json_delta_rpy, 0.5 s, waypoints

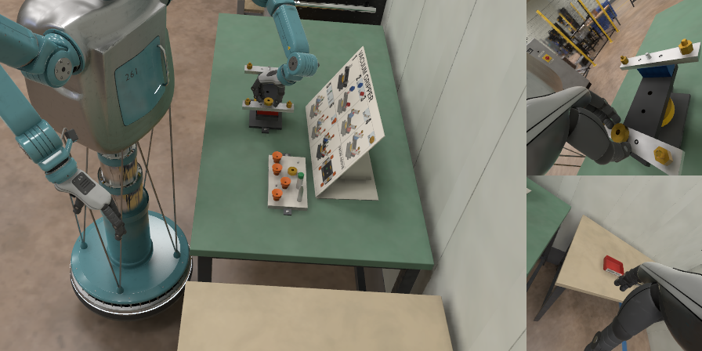R 339 -455 1153, 0 0 -100, 100 0 0, 96, tips 15 -12 123, 21 106 124, 4 106 125. L 375 304 983, 0 0 -100, 100 -9 0, 35, tips 15 -22 124, 21 -72 126, 4 -72 125. Base. Camera 973 -1061 2198, -27 63 -72, 88 47 8

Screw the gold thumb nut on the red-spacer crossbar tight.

{"right": {"position": {"x": -0.1, "y": 0.2, "z": 0.2}}, "left": {"position": {"x": -0.9, "y": 1.8, "z": 0.0}, "rotation": {"roll": -0.4, "pitch": -0.2, "yaw": 67.9}, "thumb": {"thumb_x": 0.1, "thumb_y": 0.2, "thumb_z": 0.0}, "index": {"index_x": -0.2, "index_y": -0.7, "index_z": 0.0}, "middle": {"middle_x": 0.0, "middle_y": -0.1, "middle_z": 0.0}}, "base": {"forward": 0.3, "left": -0.3, "turn_left": 0.0}}
